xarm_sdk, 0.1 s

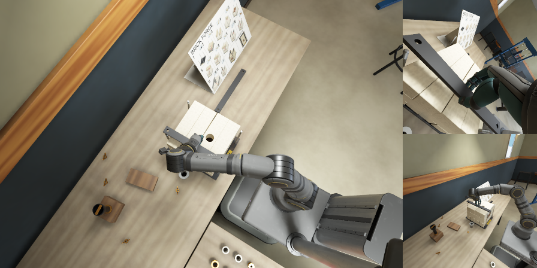R 494 39 257, -6 -1 -100, -2 -100 1, 25, tips 12 20 104, 18 56 105, 4 57 105. Base. Camera 360 224 1243, 13 -23 -96, -86 -50 0
arm.set_servo_cartesian([493.9, 38.9, 257.0, 179.6, 3.6, -1.1])
arm.set_gripper_position(259)
arm.move_thumb(12.3, 19.7, 104.5)
arm.move_index(17.6, 56.4, 105.5)
arm.move_middle(3.8, 57.3, 105.0)
base.move(0.0, 0.0, 0.0)

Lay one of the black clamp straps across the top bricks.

arm.set_servo_cartesian([495.7, 51.1, 253.5, 179.8, 3.2, 1.0])
arm.set_gripper_position(101)
arm.move_thumb(13.7, 42.5, 97.5)
arm.move_index(17.4, 41.0, 100.5)
arm.move_middle(4.0, 49.6, 102.4)
base.move(-0.2, -0.2, 0.0)
